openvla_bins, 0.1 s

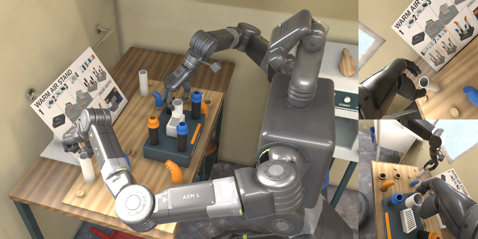R -6 -54 1207, -1 75 66, -87 32 -38, 29, tips 14 26 124, 25 70 125, 6 69 124, -10 43 56, -22 42 51. L -324 108 1178, -1 76 65, 88 32 -36, 44, tips 15 -18 125, 24 -77 125, 7 -76 126, -10 -40 66, -22 -39 59. Base. Camera 1009, 0 -76 -65

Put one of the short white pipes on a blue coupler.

131 132 123 128 126 126 37 129 128 128 128 128 128 128 128 128 128 128 128 128 128 128 128 128 128 128 128 128 118 128 128 128 128 128 128 128 128 128 128 128 128 128 128 128 128 128 128
